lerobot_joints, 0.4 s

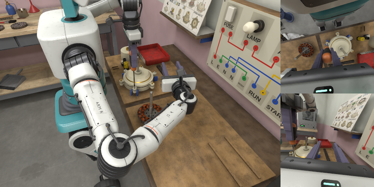R joints 11 80 -24 114 -12 45 -97, 425 -175 209, 28 96 -6, 96 -28 1, 55. L joints 107 -5 -77 99 109 -98 -79, 274 -93 212, 0 0 -100, 10 100 0, 29. Torso joints 362. Base. Camera 68 -761 649, 25 70 -67, 94 -35 -2
{"right_j1.pos": 11.4, "right_j2.pos": 79.6, "right_j3.pos": -24.2, "right_j4.pos": 114.0, "right_j5.pos": -12.2, "right_j6.pos": 45.3, "right_j7.pos": -97.4, "right_grip.pos": 43, "left_j1.pos": 107.1, "left_j2.pos": -4.8, "left_j3.pos": -77.1, "left_j4.pos": 98.7, "left_j5.pos": 108.9, "left_j6.pos": -98.1, "left_j7.pos": -79.0, "left_grip.pos": 23, "t1.pos": 361.7, "forward.pos": 0.0, "left.pos": 0.0, "turn_left.pos": 0.0}

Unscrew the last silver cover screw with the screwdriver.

{"right_j1.pos": 11.4, "right_j2.pos": 79.5, "right_j3.pos": -24.2, "right_j4.pos": 113.9, "right_j5.pos": -12.2, "right_j6.pos": 45.4, "right_j7.pos": -97.3, "right_grip.pos": 43, "left_j1.pos": 106.4, "left_j2.pos": -4.9, "left_j3.pos": -76.6, "left_j4.pos": 99.3, "left_j5.pos": 108.0, "left_j6.pos": -98.6, "left_j7.pos": -121.5, "left_grip.pos": 0, "t1.pos": 361.4, "forward.pos": -0.1, "left.pos": 0.1, "turn_left.pos": 0.0}
